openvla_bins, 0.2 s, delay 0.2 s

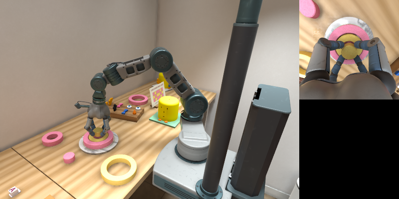R -260 157 936, -14 90 41, 59 -25 76, 46, tips 0 -32 157, 33 0 157, 0 33 157, -32 0 157. Base. Camera 609, 3 -91 -41

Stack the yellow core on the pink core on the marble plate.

128 130 129 128 128 128 72 128 128 128 128 128 128 128 128 128 128 128 128 128 128 128
